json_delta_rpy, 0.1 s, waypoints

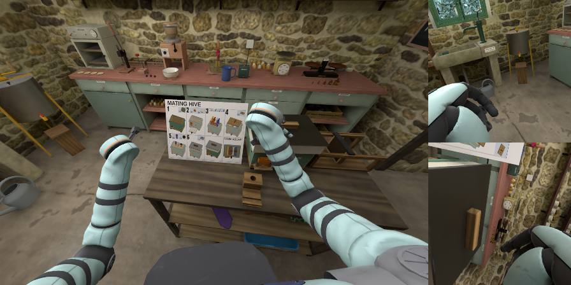R 471 -323 1226, -8 -82 -56, 99 -12 4, 59, tips 13 -11 103, 13 85 105, 5 36 62. L 497 302 1134, 57 -5 -82, -19 -98 -6, 23, tips 14 -14 91, 14 -64 91, 5 -36 62. Base. Head -6 45. Camera 75 -8 1567, 70 -8 -71, -11 -99 0

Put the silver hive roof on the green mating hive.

{"right": {"position": {"x": -2.7, "y": 1.0, "z": 0.7}, "rotation": {"roll": 0.2, "pitch": -0.5, "yaw": -0.8}, "grip": 0.72, "thumb": {"thumb_x": -0.1, "thumb_y": 0.7, "thumb_z": -0.3}, "index": {"index_x": 0.0, "index_y": 3.4, "index_z": -1.4}, "middle": {"middle_x": 0.0, "middle_y": 0.0, "middle_z": 0.1}}, "left": {"position": {"x": 0.3, "y": -1.0, "z": 0.2}, "rotation": {"roll": 0.0, "pitch": -0.4, "yaw": 0.0}, "grip": 0.30, "thumb": {"thumb_x": 0.0, "thumb_y": 0.1, "thumb_z": 0.0}, "index": {"index_x": -0.7, "index_y": -1.0, "index_z": 0.7}, "middle": {"middle_x": 0.0, "middle_y": 0.0, "middle_z": 0.1}}, "base": {"forward": 0.3, "left": 0.6, "turn_left": 0.0}, "head": {"pan": 0.0, "tilt": -0.5}}
